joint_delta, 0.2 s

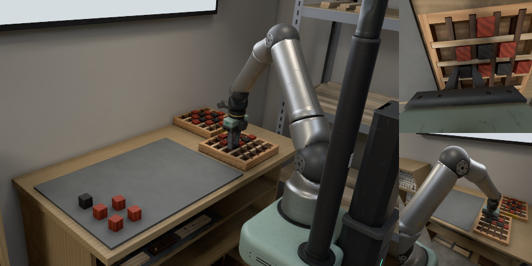R joints 30 39 0 100 0 41 -31, 503 -263 850, 0 0 -100, 2 -100 0, 31. Torso joints 499. Camera -338 930 1530, 60 -69 -40, -74 -67 6

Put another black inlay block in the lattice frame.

R500499500500500501500513
